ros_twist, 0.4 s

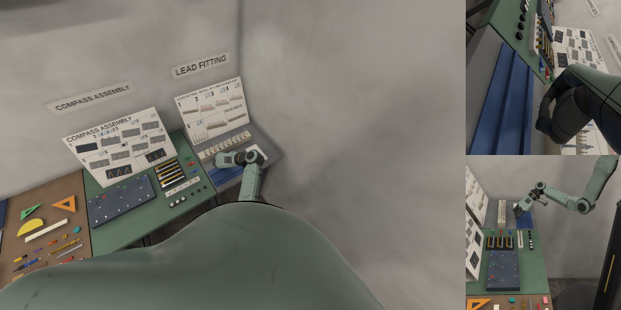R 567 204 828, 47 31 -82, -35 92 15, 0, tips 22 48 128, 25 61 130, 8 54 76, -13 51 68. Base. Head 14 56. Camera 99 18 1651, 54 14 -83, 25 -97 0

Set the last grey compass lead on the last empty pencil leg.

twist: {linear: {x: -0.001, y: 0.001, z: 0.005}, angular: {x: 0.12, y: -0.26, z: -0.17}}
gripper: {position: 0.000}
thumb: {thumb_x: 0.000, thumb_y: 0.000, thumb_z: 0.000}
index: {index_x: 0.000, index_y: 0.000, index_z: 0.000}
middle: {middle_x: 0.000, middle_y: 0.000, middle_z: 0.000}
ring: {ring_x: 0.000, ring_y: 0.000, ring_z: 0.000}
cmd_vel: {linear: {x: 0.000, y: 0.000}, angular: {z: 0.000}}
head: {pan: 0.00, tilt: 0.00}
